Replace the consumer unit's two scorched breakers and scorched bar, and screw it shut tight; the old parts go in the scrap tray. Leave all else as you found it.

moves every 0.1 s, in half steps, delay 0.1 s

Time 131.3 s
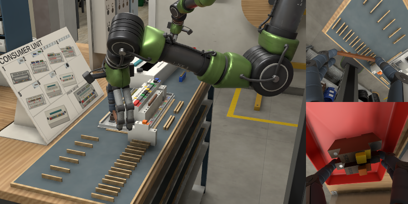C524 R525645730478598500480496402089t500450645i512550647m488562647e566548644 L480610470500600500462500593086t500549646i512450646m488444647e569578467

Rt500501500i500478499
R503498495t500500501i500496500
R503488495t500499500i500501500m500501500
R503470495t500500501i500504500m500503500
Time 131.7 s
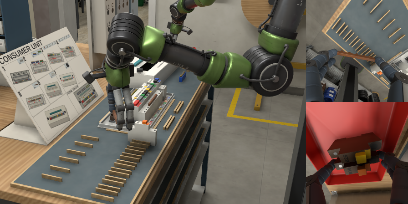C524 R524645730478598500480496402091t500447645i512549647m488562647e566548644 L480611470500600500462500593086t500549646i512450646m488444647e569578467

R501432496t500499500i500505500m500505500
R501398487t500493500i500507500m500507500
R499388455500494498500t500491500i500507500m500503500
R500398418501486498500t500493500m500499500
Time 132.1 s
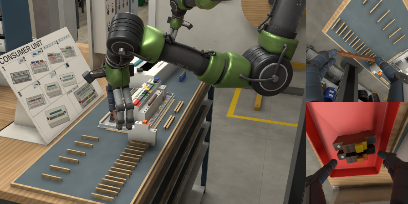C524 R524636730478598500480496402098t500445645i512554647m488567646e570556637 L480610471500600500462500593086t500549646i512450646m488444647e569578467

R496424377501474496500m500495500
R494454347503462495500m500494500
R493478324502454493500m500494500
R495492316502452493500
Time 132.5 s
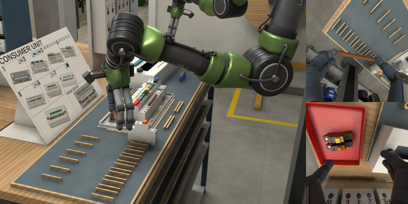C524 R524621712481598500492498400106t500439645i512559647m488564647e575569619 L480610470500600500462500593086t500549646i512450646m488444647e569578467

R494498314502450493500
R494500314502450493500
R494500314504450493500
R494500314504450493500
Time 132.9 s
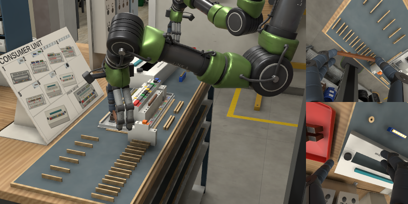C524 R522620680486599497522501402104t500439645i512559647m488561647e585578596 L480610470500600500462500593086t500549646i512450646m488444647e569578467

R492500312502450493500
R492502314502448493500
R494502314502448493500
R494502314502450493500
